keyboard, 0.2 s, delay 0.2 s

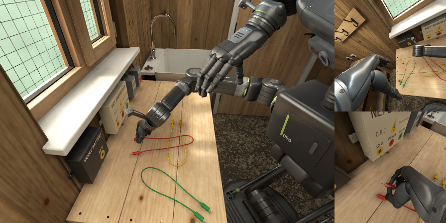R -142 591 536, -36 89 -28, -21 21 95, 1, tips 17 35 107, 19 58 108, 6 44 63, -10 41 56, -22 41 51. L 135 219 390, 0 100 0, 95 0 30, 96, tips 15 12 123, 21 -106 124, 4 -106 125, -13 -107 122, -28 -104 102. Base. Camera 641, 0 62 79, 100 1 0

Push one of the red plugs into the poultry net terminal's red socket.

R> d1 r2 x1 thumb 0 2 -2 index 1 -2 -2 ring -1 1 0
